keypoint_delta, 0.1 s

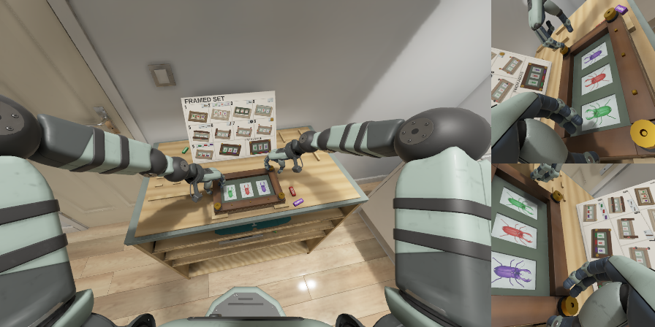R 117 513 442, 0 100 -1, -86 1 52, 33, tips 12 16 105, 20 62 105, 6 62 105, -8 34 56. L -113 517 350, 0 100 -1, -72 -1 -70, 33, tips 13 -17 104, 20 -62 105, 5 -62 105, -8 -34 55. Base. Head 0 47. Camera 1450, 0 73 68, 100 0 0

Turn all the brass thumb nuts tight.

R497501526510500512490500486t500499500i500500500m500501500r500500499 L498500519516500485484499517t500500500i500499501m500500500r500500500 B500500500
